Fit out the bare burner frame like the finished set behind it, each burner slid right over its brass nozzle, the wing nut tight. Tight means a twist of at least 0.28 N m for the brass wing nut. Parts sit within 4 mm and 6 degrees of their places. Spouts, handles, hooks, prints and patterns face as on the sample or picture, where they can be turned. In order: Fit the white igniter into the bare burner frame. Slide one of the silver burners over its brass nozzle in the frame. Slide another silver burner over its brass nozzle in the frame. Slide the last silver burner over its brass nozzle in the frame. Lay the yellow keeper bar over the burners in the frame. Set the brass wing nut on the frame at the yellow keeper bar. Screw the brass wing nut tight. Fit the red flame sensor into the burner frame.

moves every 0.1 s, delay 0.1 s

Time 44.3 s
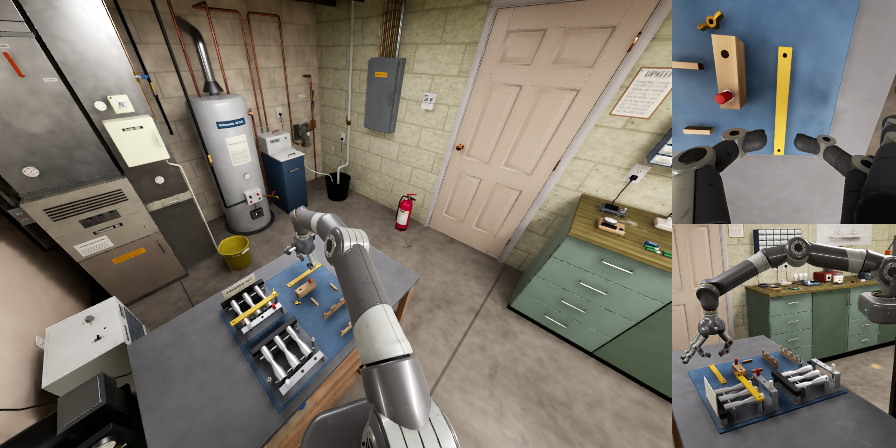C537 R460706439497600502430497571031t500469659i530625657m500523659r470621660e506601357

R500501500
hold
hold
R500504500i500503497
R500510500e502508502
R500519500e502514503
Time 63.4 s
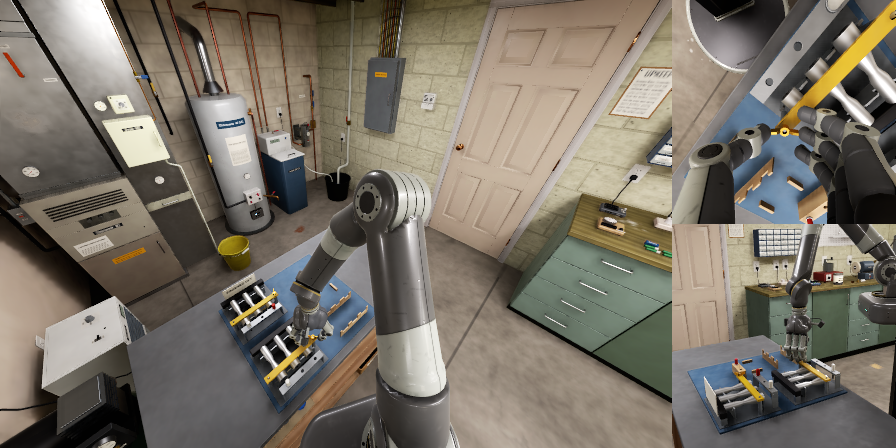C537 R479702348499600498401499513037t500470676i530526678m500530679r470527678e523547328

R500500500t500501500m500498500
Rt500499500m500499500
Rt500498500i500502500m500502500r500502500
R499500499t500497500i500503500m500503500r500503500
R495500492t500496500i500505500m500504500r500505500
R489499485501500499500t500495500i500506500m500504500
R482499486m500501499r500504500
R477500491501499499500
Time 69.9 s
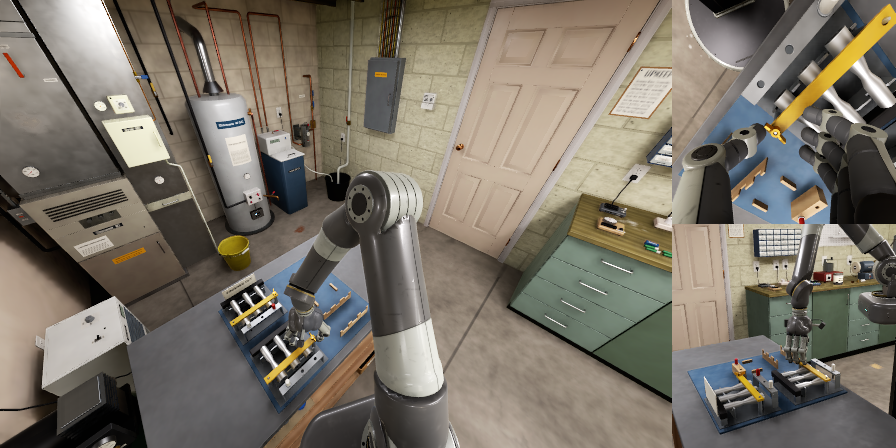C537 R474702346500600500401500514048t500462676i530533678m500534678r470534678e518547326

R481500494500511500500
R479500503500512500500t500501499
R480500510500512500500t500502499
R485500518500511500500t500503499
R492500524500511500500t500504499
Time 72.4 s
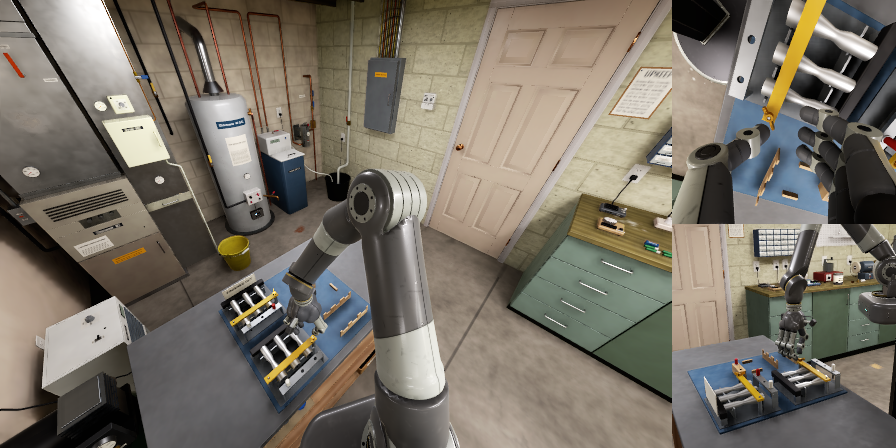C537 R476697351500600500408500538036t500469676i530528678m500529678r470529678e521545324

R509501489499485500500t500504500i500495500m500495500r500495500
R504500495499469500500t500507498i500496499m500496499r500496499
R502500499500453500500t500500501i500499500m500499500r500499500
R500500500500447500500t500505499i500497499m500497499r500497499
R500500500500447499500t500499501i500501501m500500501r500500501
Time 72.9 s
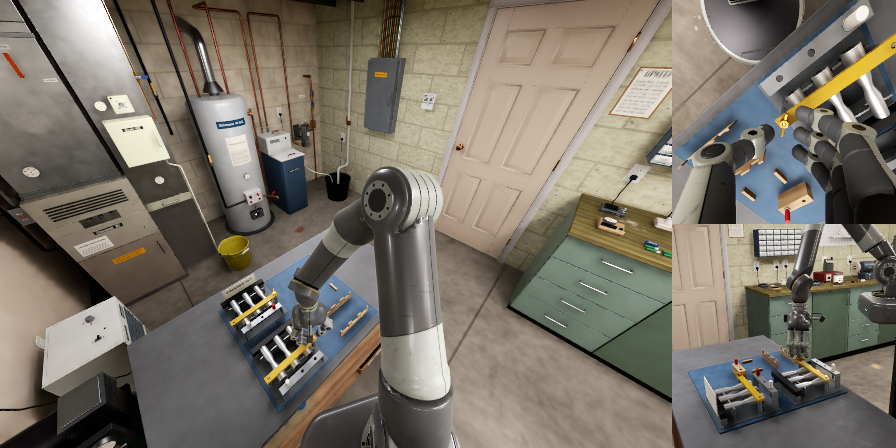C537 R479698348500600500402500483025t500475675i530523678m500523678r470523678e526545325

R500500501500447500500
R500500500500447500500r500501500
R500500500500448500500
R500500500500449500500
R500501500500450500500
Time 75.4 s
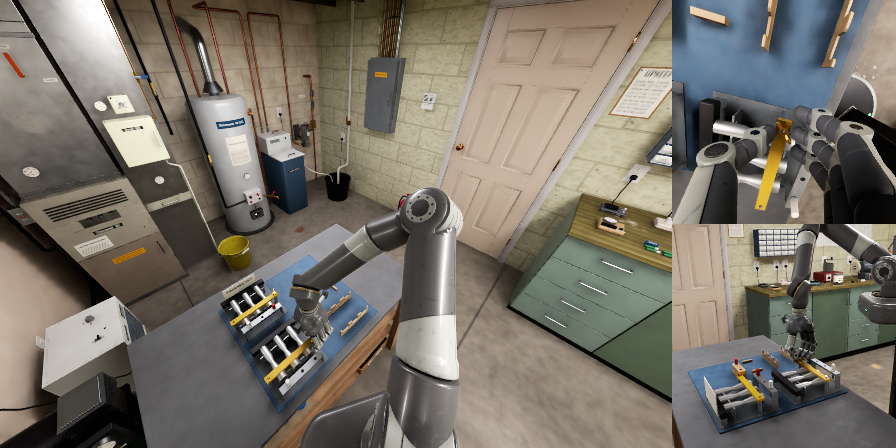C537 R478703348500600500583500444018t500478676i530520678m500520678r470520678e549565343

R500500500500508500500t500501500m500499500
R500500500500526500500r500499500e500500500
R500500500500541500500
R500500500500547500500e499498499
R500500500500547500500
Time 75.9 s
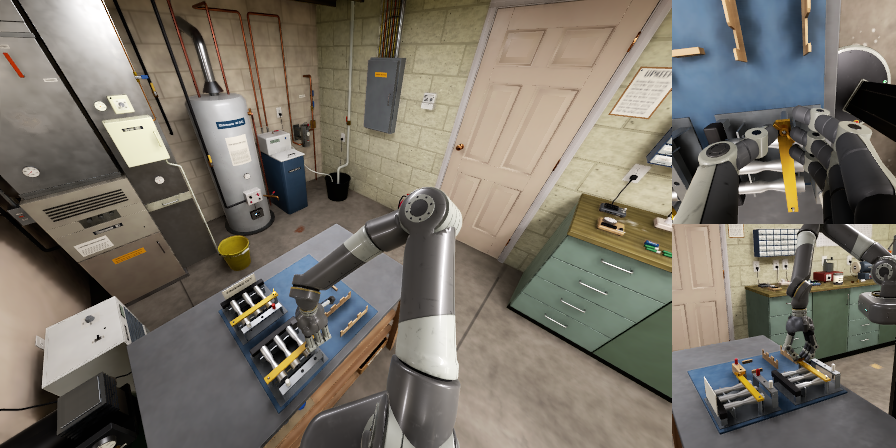C537 R478703348500600500551500414016t500479676i530519678m500519678r470519678e549565343

R501500500500547500500e499498499
R501500500500548500500
R500500500500548500500e498498499
R500500499500547500500
R500499500500547500500e498498499
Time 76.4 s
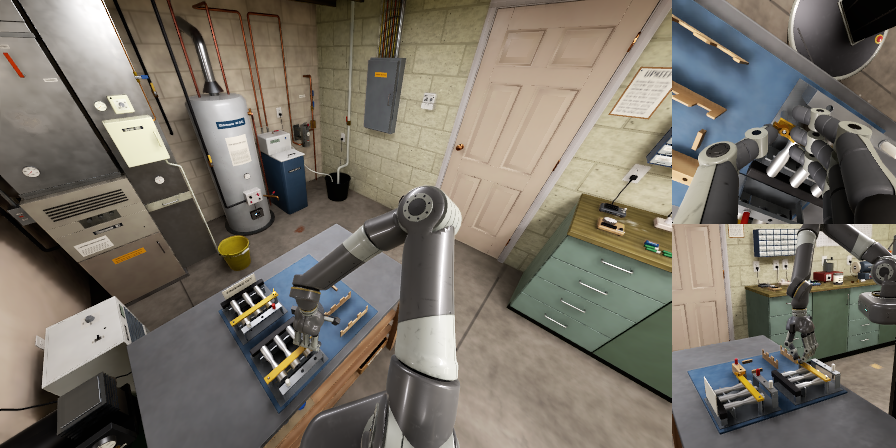C537 R478703348500600500455500411016t500479676i530519678m500519678r470519678e547563342

R500499500500547500500
R500500500500548500500e497498499
R500500500500548500500m500499500
R500500500500547500500
R500500500500547500500e497497499
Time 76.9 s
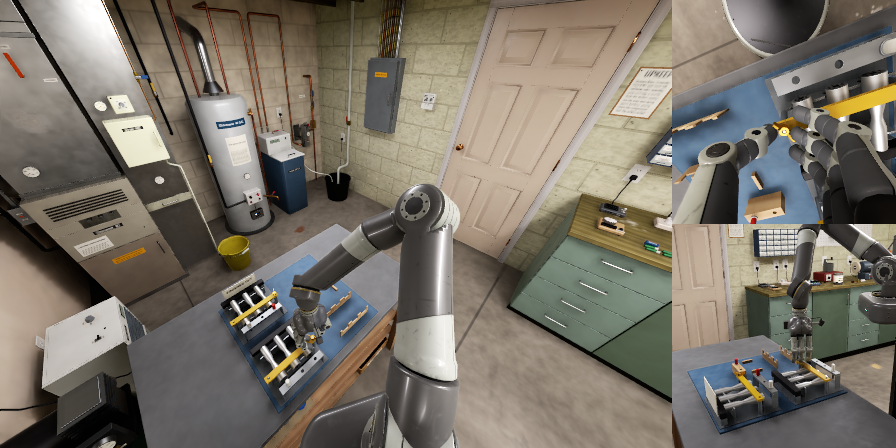C537 R478703348500600500404500471017t500479676i530519678m500519678r470519678e546562341

R500500500500548500500
R500500500500548500500
R500500500500548500500e496497497
R500500500500549500500t500502499m500498500
R500500500500545500500
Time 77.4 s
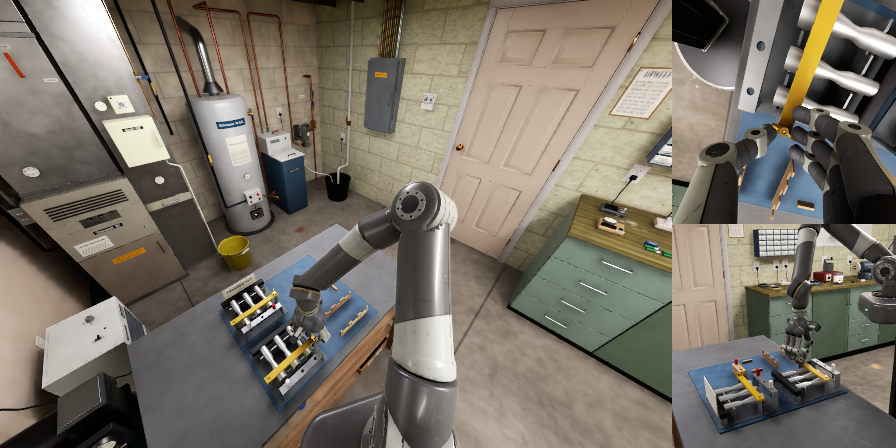C537 R479703349500600500418500557019t500478676i530519678m500520678r470519678e544560340

R500500500500536500500t500503499m500497499e497497499
R500500500500526500500
R500500500500513500500t500504499
R500500500500505500500m500496499
Rt500505499
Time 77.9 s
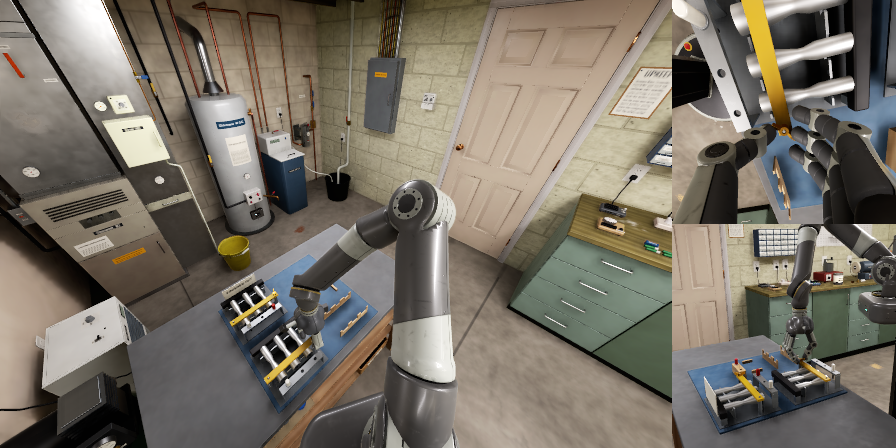C537 R479703348500600500452500588019t500477676i530519678m500520679r470519678e542559339

Rm500495499
R500500500500495500500t500500499i500505500m500501499r500505501
R500500500500481500500t500499498
R500497500500477500500t500498498m500502498r500504500
R500490500500487500500t500497499m500502499
R500482503t500497500m500503500
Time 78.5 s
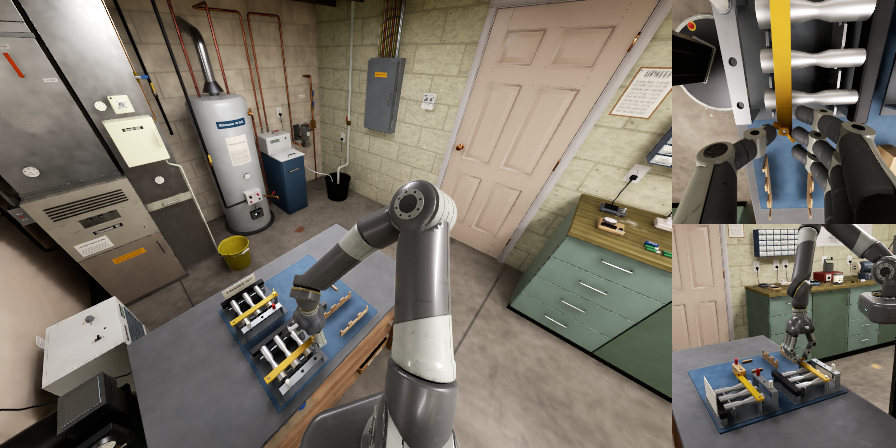C537 R479703348500600500433500574020t500477675i530523678m500521677r470523678e543559339

R498473509500500500500t500498501m500502501e512489488
R497473522e512494492
R495485539501500501500e507506504
R492496551e502516514
R492500555e499520517
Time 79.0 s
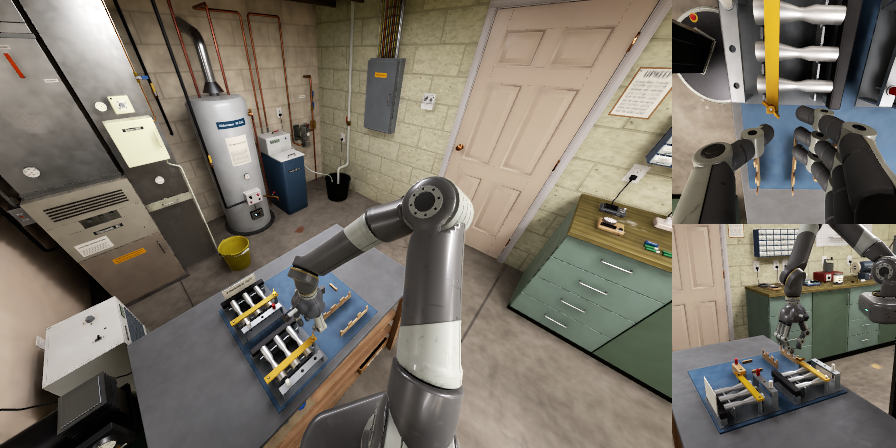C537 R477692358499600501431499572026t500474676i530524678m500524678r470523678e547556336

R492500554501499501500e496520517
R492500553502499501500e495520516
R492500554502500501500e493521516
R492500555502500501500e491522516
R492500554502500501500e490522516
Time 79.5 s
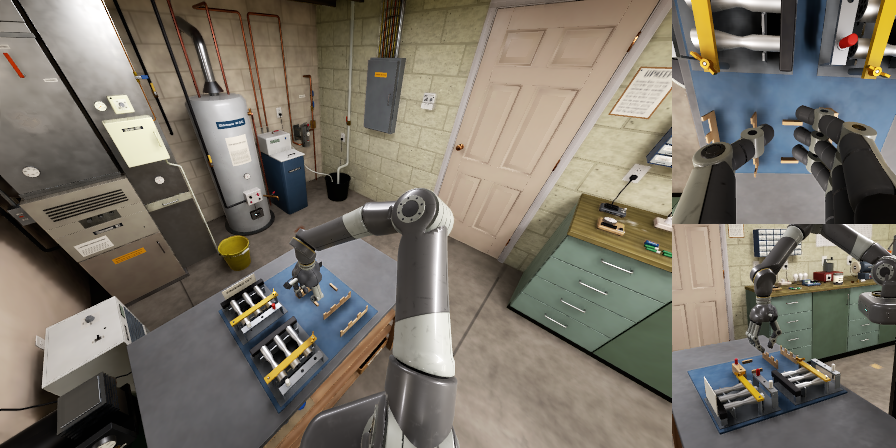C537 R472691388497600501430497572026t500474676i530524678m500524678r470523678e545568346

R492501554502499501500e487524516
R493506548503499501500e487524514
R495514537503500502500
R497518523503500502500
R499515510
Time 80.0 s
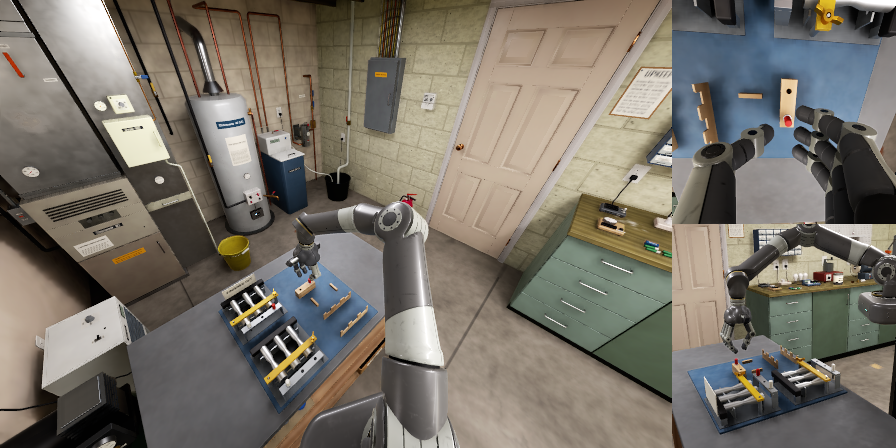C537 R468696416495600504430493571026t500474676i530524678m500524678r470523678e538584355

R499509502502499501500
hold
hold
R500500500
hold
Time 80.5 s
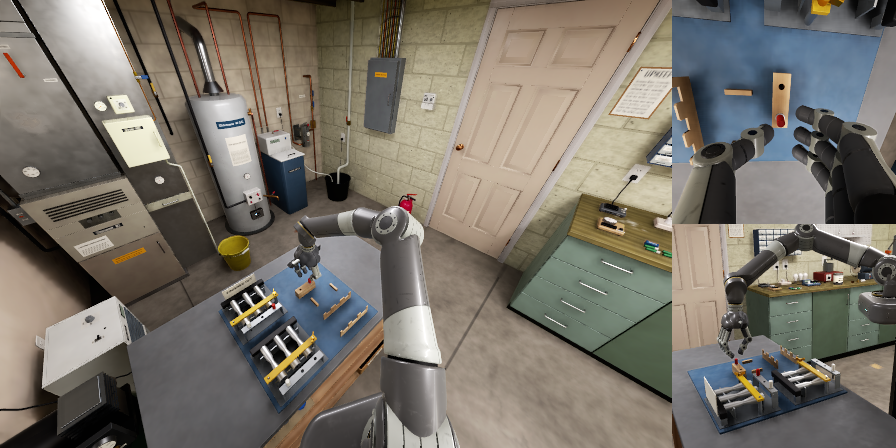C537 R467699417494600506429491570026t500474676i530524678m500524678r470523678e538585356

hold
R500505500
R501511500
R501516500
R500517500
R500515499
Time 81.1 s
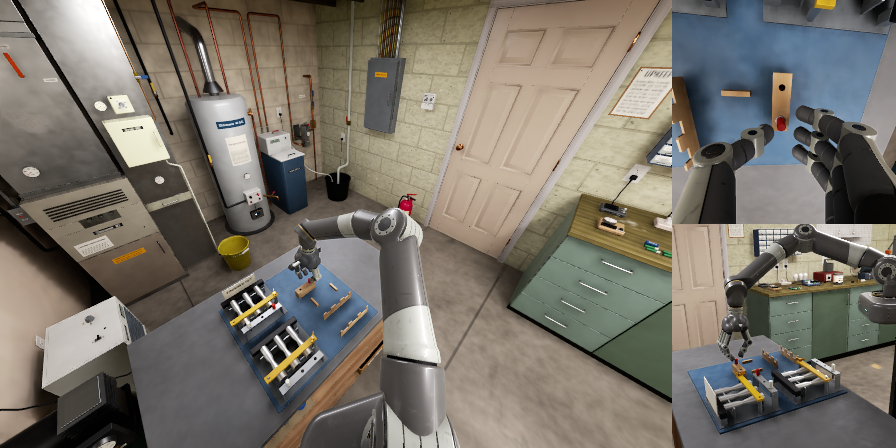C537 R467704417494600506430491570026t500474676i530524678m500524678r470523678e537587356

R500511500t500504500i500496500m500496500r500496500
R500507500i500495500
R500504500t500504500i500495500m500495500r500496500
Rt500504500i500495500m500495500r500495500
Rt500504500i500496500m500495500
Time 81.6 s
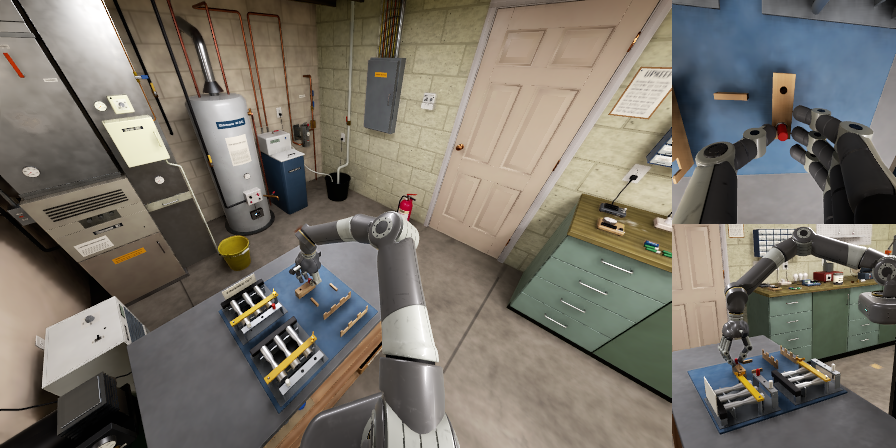C537 R467709417494600506429491570018t500478676i530519678m500519678r470520678e537590358

Rt500501500i500499500m500499500r500501500
Rt500503499i500498499m500499499r500499499
Rt500506498i500496499m500497499r500497499
Rt500508497i500495499m500496499r500495499
Rm500496499
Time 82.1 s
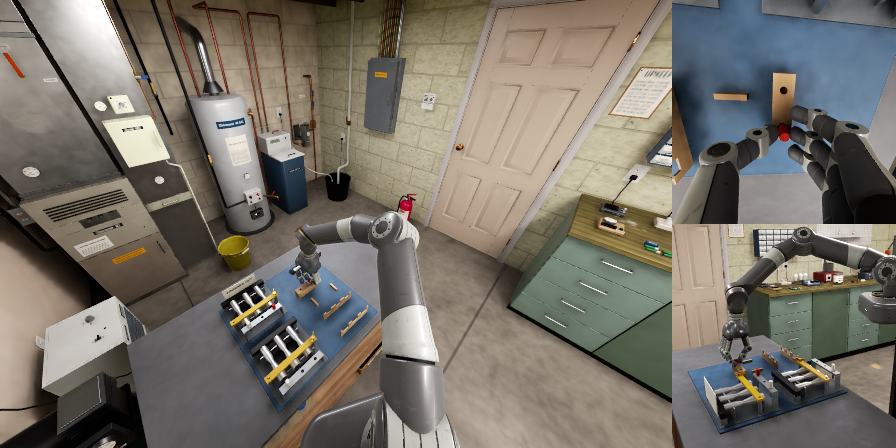C537 R467709417494600506429491570012t500482675i530515678m500516678r470517677e537590358

R500494500i500498499m500495498
R500487500m500494498
R500480499t500505499r500499500e504490496
R500474499e505488495
R500466499m500493498e504481492
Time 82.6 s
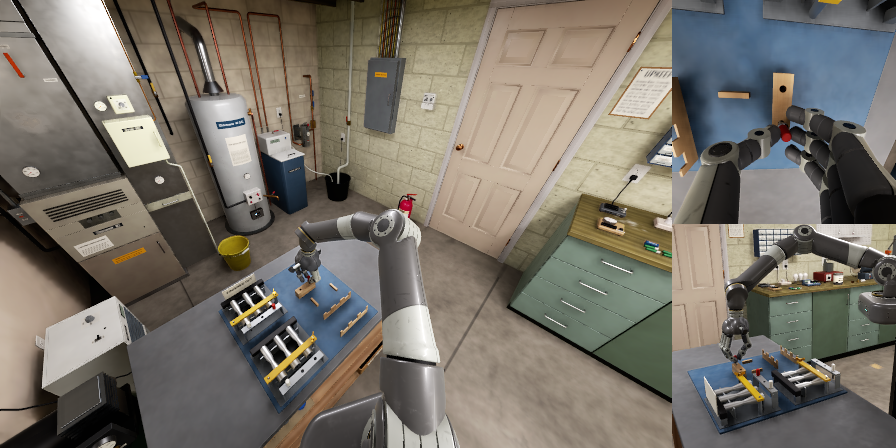C537 R467703417493600506429491570010t500484675i530511676m500517678r470513677e538586356

R502462494500499500500i500499500e505475489
R503468477500495500500e512472486
R506479460499491499500t500504499e518472483
R508489451499489500500t500503499m500494498e520474482
R508497448499488500500i500501500e519477482
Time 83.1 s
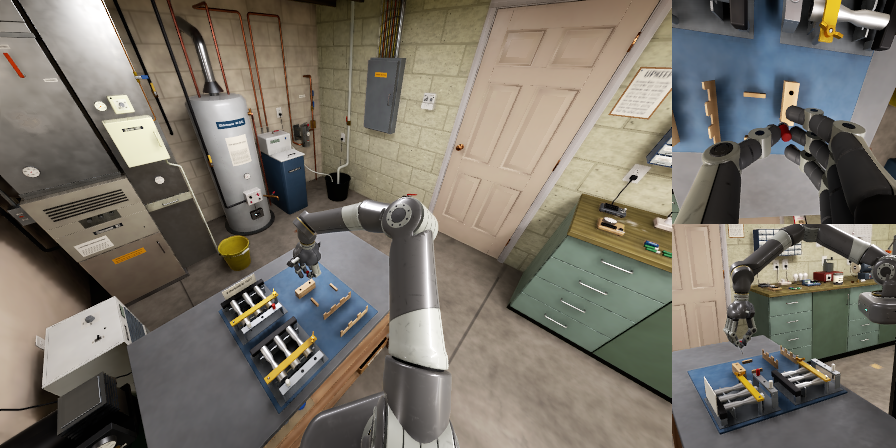C537 R469687405493600506423491563010t500484675i530510676m500517678r470512677e546571348

R508501447499488500500t500502499i500501501m500495499r500501501e517480483
R508501447499488500500e515481483
R509500447499488500500t500501500i500501501e513482483
R508500447499488500500e512483483
R508500447499488500500t500501500i500501500m500496499r500501500e510484483
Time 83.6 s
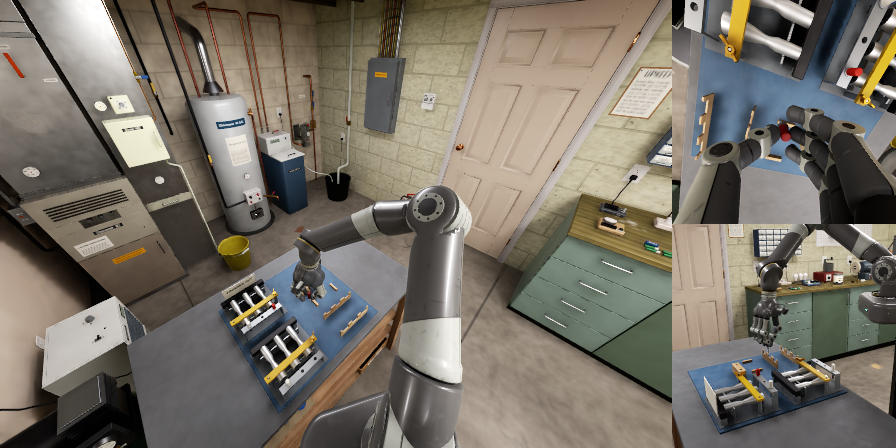C537 R474687376492600504411491544010t500483676i530512677m500516678r470513678e554560338

R508500448499488500500t500501500e508485483
R508500448499488500500i500501500m500497499e507486483
R508500448499488500500e505487484
R508501449499488500500t500501499m500498499e504487485
R507502451499488500500i500501500r500501500e502489487
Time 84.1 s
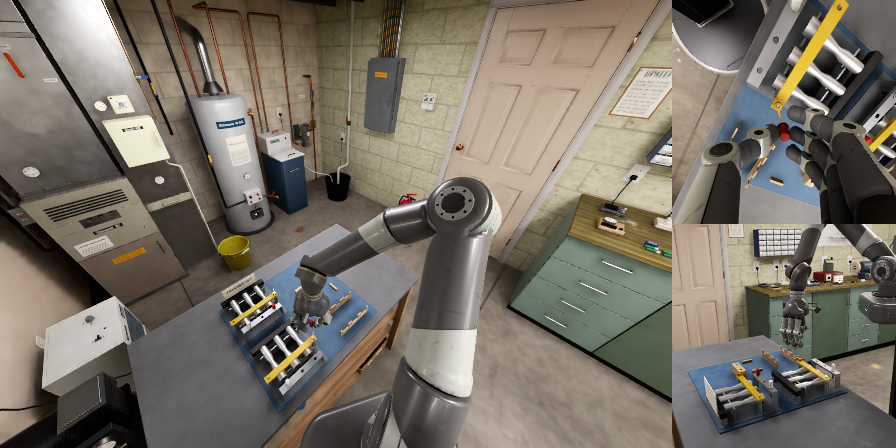C537 R479687347491600502403491522011t500482676i530513677m500516678r470514678e557551328

R506507460500486500500e500496495
R504511473500485500500e498502503
R502512486499488500500t500504499i500499500m500496499r500499500e497506507
R501509496499492500500t500505499i500498500r500498500e498507507
R500505499t500506498m500495498r500497499e499505506
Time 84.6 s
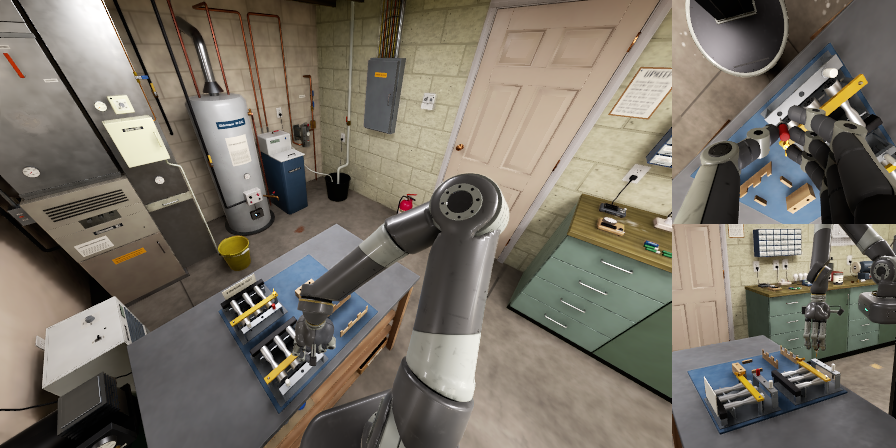C537 R482691331491600500400491499010t500482676i530513677m500516678r470515678e556551328

Rt500504498e500502503
Rt500503499m500496499r500499500
Rt500501500r500501501
Ri500501500
R501503501499500502500t500501500m500497499
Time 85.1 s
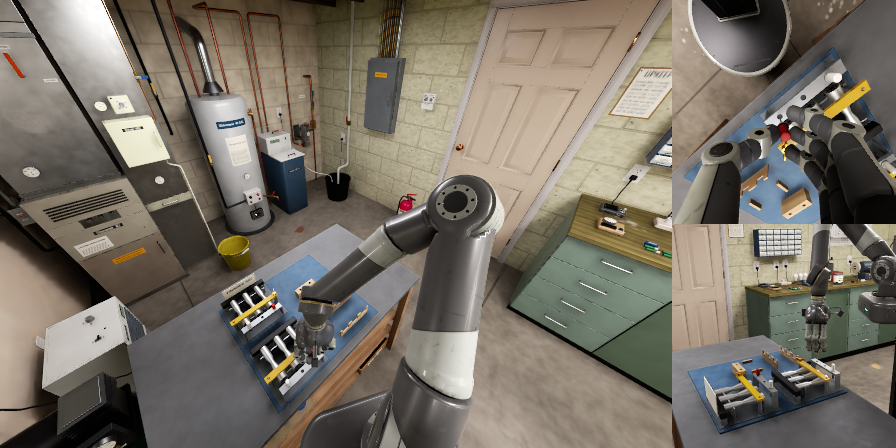C537 R482692331491600500400491497010t500483676i530512677m500516678r470513678e556551329

R503507501499500504500t500501500r500501500
R503510501
R502512500500500502500
R499512500i500501500
R500511500500500501500
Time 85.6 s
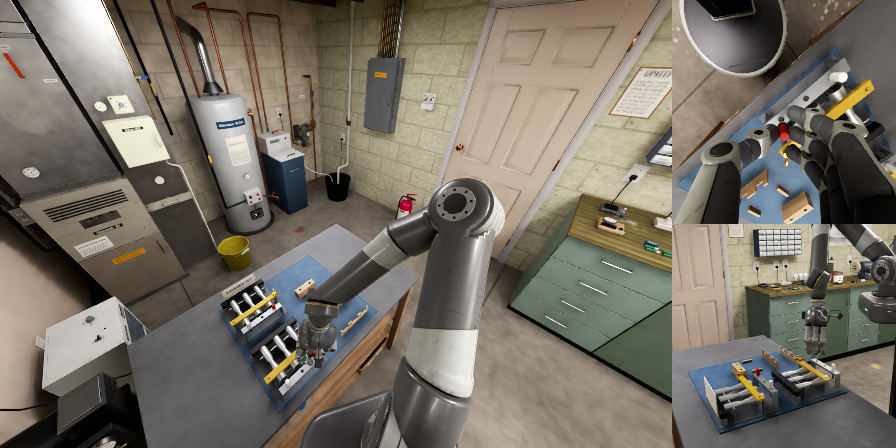C537 R483697331486599499401486497011t500482676i530512677m500516678r470514678e557555332

R501509500t500501499
R500508500
R500507500
R500506500m500498499
R500505499t500501500m500499500
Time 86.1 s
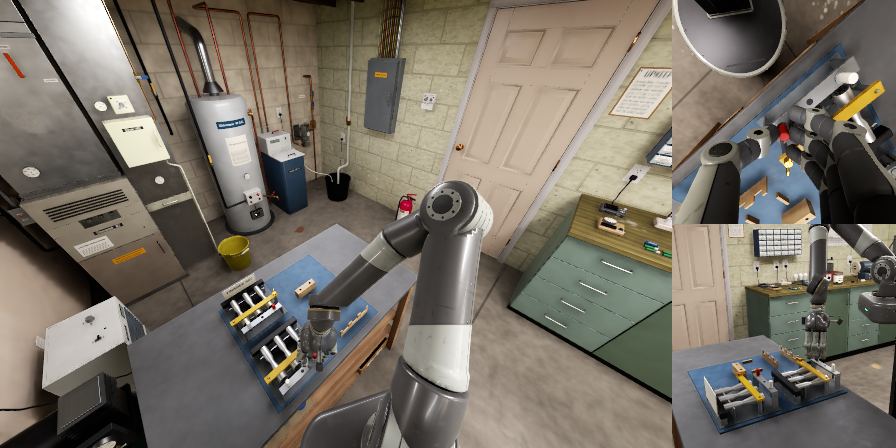C537 R483702332486599499401486497011t500482676i530513677m500516678r470514678e556557335

Rt500499500i500501500m500501500r500501500
Rt500498500i500502500m500503500r500503500
Rt500496500i500504500m500504500r500504500
Rt500495500i500505500m500505500r500505500
Rt500495500i500507500m500505500r500506500
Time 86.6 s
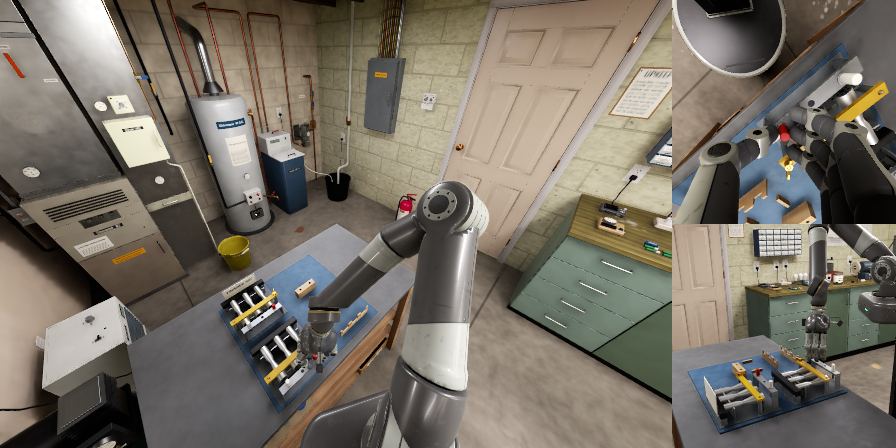C537 R483703331486599499401486497015t500480676i530515677m500518678r470516678e555558336

Rm500503500
Rt500497500i500504501
R500497501
R500492500t500498500
R500482500t500499500
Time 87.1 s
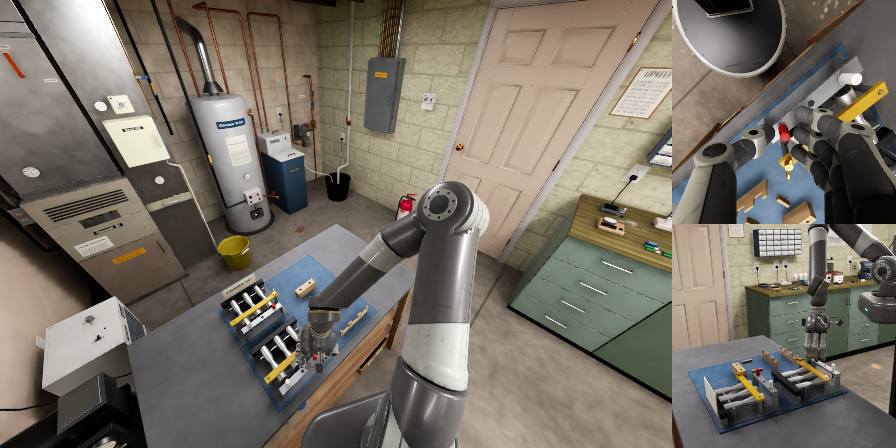C537 R483702331486599499401486497024t500475676i530522678m500523678r470522678e555557335

R500472500t500501500e514485479
R499463500500502499500t500501500e516483473
R497456499500504498500t500499500i500501500m500501500r500501500e514481469
R494453499500507497500t500491500i500509500m500509500r500510500e509481469
R492453498499509495500t500482500i500518500m500518500r500518500
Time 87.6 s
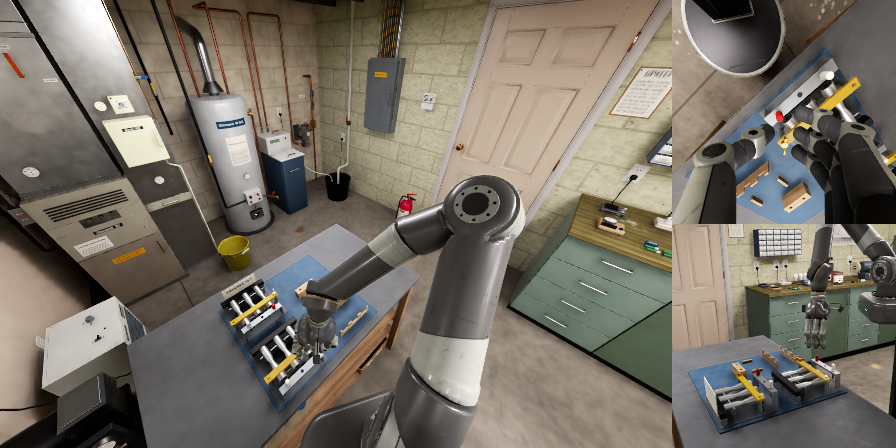C537 R482685331487599500401487500025t500475676i530523678m500523678r470522678e561548322

R492458498499509495500t500479500i500521500m500521500r500521500
R493466499499508496500
R496477499499505498500
R497487500500503499500
R499494500
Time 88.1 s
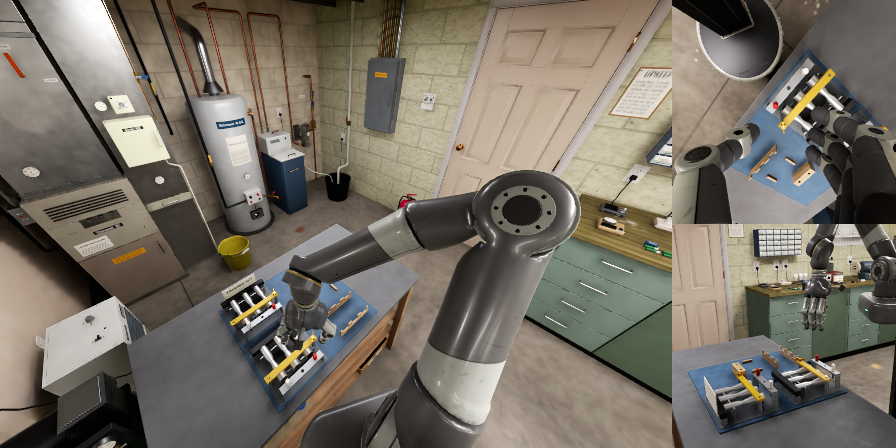C537 R479665330494600501401494514067t500454676i530544678m500545679r470544678e562541310

R499498500
hold
hold
hold
hold
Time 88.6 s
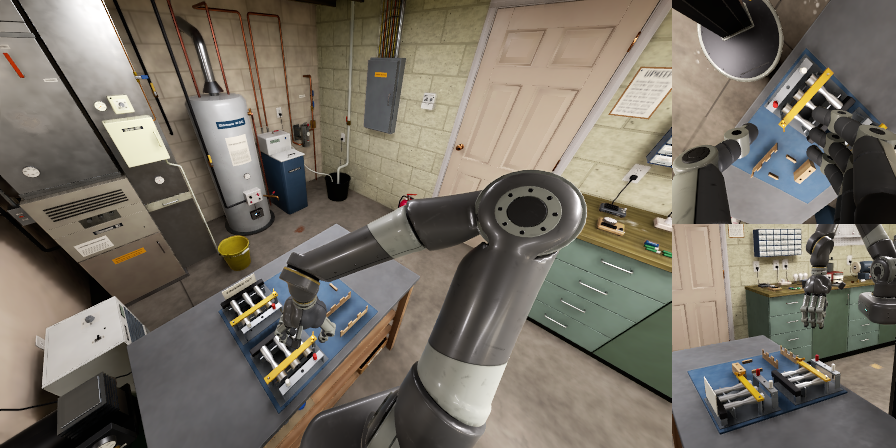C537 R478664330495600501401495515069t500453676i530545678m500545678r470545678e562540309

hold
hold
hold
hold
hold
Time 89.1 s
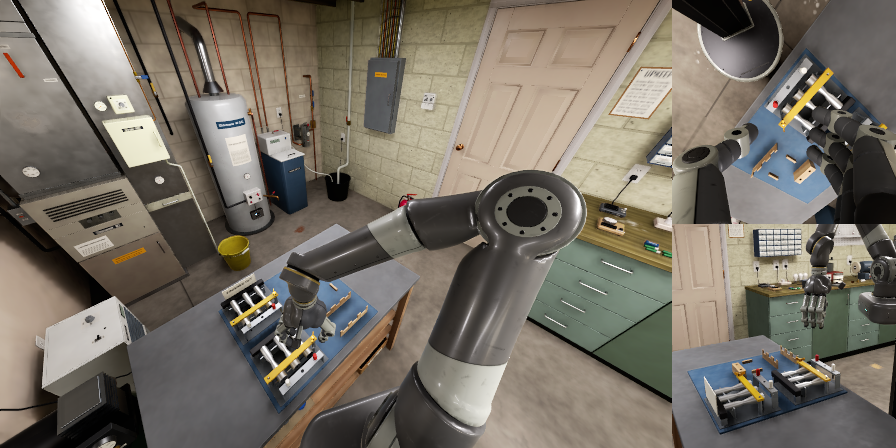C537 R479664330495600501401495515069t500453676i530545678m500545678r470545678e562540310

hold
hold
hold
hold
hold
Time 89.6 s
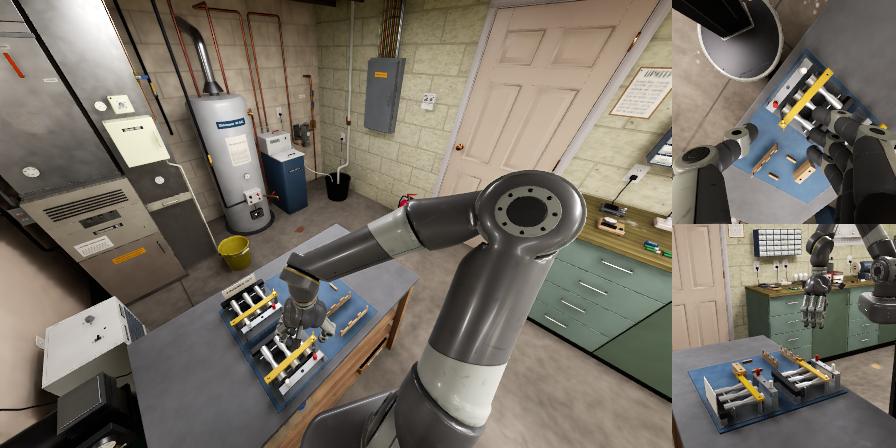C537 R479664330495600501401495515069t500453676i530545678m500545678r470545678e562540310

done
